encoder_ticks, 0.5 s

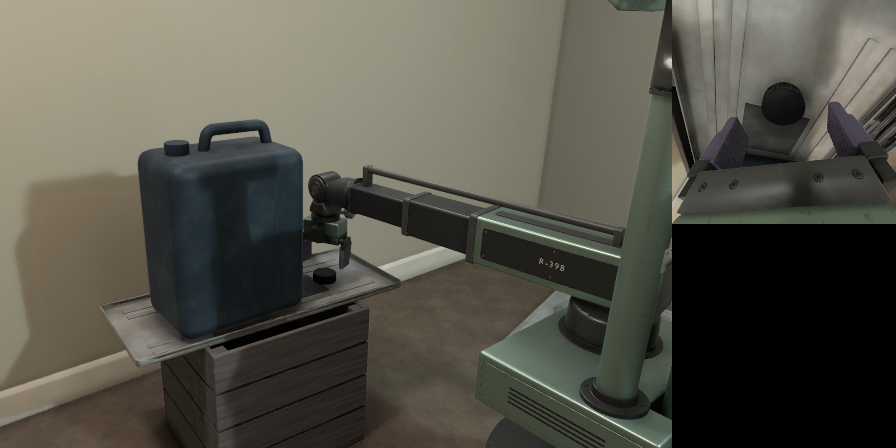R joints -7 140 140 0 -90 -108, 725 78 432, 0 0 -100, -91 -41 0, 94. Torso joints 145. Camera -337 917 1006, 73 -60 -34, -63 -78 2
1973,140,140,2047,1022,823,94,145

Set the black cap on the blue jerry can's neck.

1972,140,140,2047,1022,823,71,141
